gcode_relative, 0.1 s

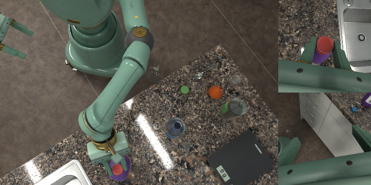R 399 -48 215, 9 79 -60, 88 22 42, 110. L 744 381 265, 56 34 -76, 53 -85 0, 35. Camera 702 436 1125, -23 -5 -97, -22 98 0

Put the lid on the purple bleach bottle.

T2 G91 G1 X0.0 Y0.0 Z0.0 A0.0 B0.0 C0.0 S0.0
